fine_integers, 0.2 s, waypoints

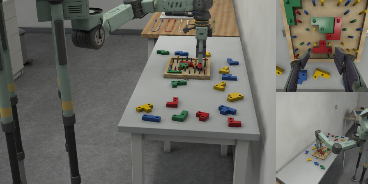R 732 -12 68, -1 0 -100, 40 92 -1, 68. Base. Camera 44 -1705 662, 21 90 -39, 97 -23 -2
73163,-1189,6831,-6366,-30698,68,6807,0,0,0

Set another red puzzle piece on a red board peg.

72855,-2688,7431,-6371,-30681,62,5707,-16,13,0
